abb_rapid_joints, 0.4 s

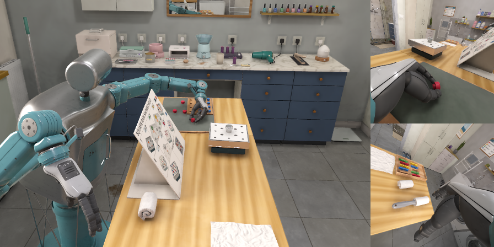R joints 145 84 -82 95 -106 105 -148, 465 -553 1072, 0 0 -100, 87 -50 0, 96, tips 15 -12 123, 21 106 124, 4 106 125. L joints 97 75 -92 52 156 -93 -39, 484 464 853, -38 -70 -61, -87 49 -1, 12, tips 15 -29 124, 16 -66 125, 7 -45 62. Torso joints 134. Base. Camera 836 -1047 1588, -23 87 -44, 97 26 1
T_ROB_R: MoveAbsJ [144.9,84.2,-81.7,95.2,-106.3,105.1,-148.3], vmax, fine, tool0;
T_ROB_R: g_MoveTo 96.0;
T_ROB_R: Set_thumb [15.0,-12.0,123.1];
T_ROB_R: Set_index [21.2,105.6,124.3];
T_ROB_R: Set_middle [4.0,106.3,125.3];
T_ROB_L: MoveAbsJ [97.0,74.8,-91.6,51.9,155.5,-92.6,-39.3], vmax, fine, tool0;
T_ROB_L: g_MoveTo 11.7;
T_ROB_L: Set_thumb [15.4,-28.8,124.0];
T_ROB_L: Set_index [15.5,-66.2,124.9];
T_ROB_L: Set_middle [6.7,-45.0,62.3];
Set_torso [133.9];
Set_base [0.0,0.0,0.0];

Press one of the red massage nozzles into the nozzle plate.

T_ROB_L: MoveAbsJ [98.0,75.7,-91.1,53.5,154.4,-92.1,-38.2], vmax, fine, tool0;
T_ROB_L: g_MoveTo 16.2;
T_ROB_L: Set_thumb [15.1,-25.2,124.1];
T_ROB_L: Set_index [15.6,-68.7,124.8];
T_ROB_L: Set_middle [6.7,-43.9,68.3];
